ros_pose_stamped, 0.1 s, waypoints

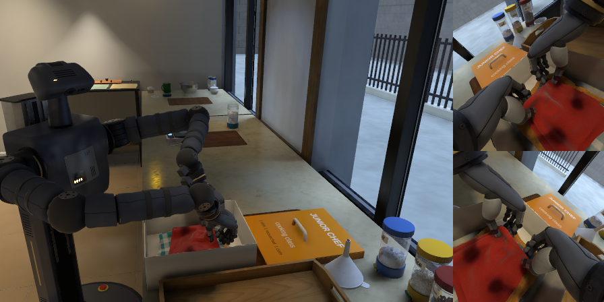R 607 32 84, -25 5 -97, 47 88 -7, 13, tips 15 33 125, 21 61 125, 4 61 125, -13 60 122, -28 62 110. L 551 92 82, 0 -30 -95, -97 -23 8, 14, tips 15 -33 124, 21 -63 126, 4 -60 125, -13 -59 121, -28 -60 110. Base. Camera 1010 -778 707, -39 85 -35, 91 42 1
right_pose: {position: {x: 0.6068, y: 0.0316, z: 0.0839}, orientation: {x: -0.247, y: -0.961, z: 0.006, w: 0.127}}
right_gripper: {position: 0.0130}
right_thumb: {thumb_x: 0.0150, thumb_y: 0.0333, thumb_z: 0.1245}
right_index: {index_x: 0.0209, index_y: 0.0612, index_z: 0.1252}
right_middle: {middle_x: 0.0042, middle_y: 0.0614, middle_z: 0.1253}
right_ring: {ring_x: -0.0126, ring_y: 0.0603, ring_z: 0.1217}
right_little: {little_x: -0.0280, little_y: 0.0623, little_z: 0.1097}
left_pose: {position: {x: 0.5511, y: 0.0916, z: 0.0825}, orientation: {x: 0.780, y: -0.607, z: 0.091, w: 0.120}}
left_gripper: {position: 0.0136}
left_thumb: {thumb_x: 0.0149, thumb_y: -0.0332, thumb_z: 0.1244}
left_index: {index_x: 0.0210, index_y: -0.0631, index_z: 0.1261}
left_middle: {middle_x: 0.0041, middle_y: -0.0605, middle_z: 0.1251}
left_ring: {ring_x: -0.0127, ring_y: -0.0592, ring_z: 0.1213}
left_little: {little_x: -0.0280, little_y: -0.0600, little_z: 0.1096}
base: {forward: 0.0000, left: 0.0000, turn_left: 0.000}

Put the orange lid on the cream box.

right_pose: {position: {x: 0.6066, y: 0.0315, z: 0.0844}, orientation: {x: -0.247, y: -0.961, z: 0.004, w: 0.125}}
right_gripper: {position: 0.0185}
right_thumb: {thumb_x: 0.0151, thumb_y: 0.0280, thumb_z: 0.1246}
right_index: {index_x: 0.0209, index_y: 0.0662, index_z: 0.1252}
right_middle: {middle_x: 0.0042, middle_y: 0.0661, middle_z: 0.1253}
right_ring: {ring_x: -0.0126, ring_y: 0.0661, ring_z: 0.1217}
right_little: {little_x: -0.0270, little_y: 0.0683, little_z: 0.1087}
left_pose: {position: {x: 0.5509, y: 0.0914, z: 0.0831}, orientation: {x: 0.780, y: -0.608, z: 0.093, w: 0.116}}
left_gripper: {position: 0.0185}
left_thumb: {thumb_x: 0.0149, thumb_y: -0.0278, thumb_z: 0.1244}
left_index: {index_x: 0.0210, index_y: -0.0656, index_z: 0.1254}
left_middle: {middle_x: 0.0041, middle_y: -0.0657, middle_z: 0.1251}
left_ring: {ring_x: -0.0127, ring_y: -0.0661, ring_z: 0.1215}
left_little: {little_x: -0.0280, little_y: -0.0679, little_z: 0.1096}
base: {forward: 0.0000, left: 0.0000, turn_left: -0.001}
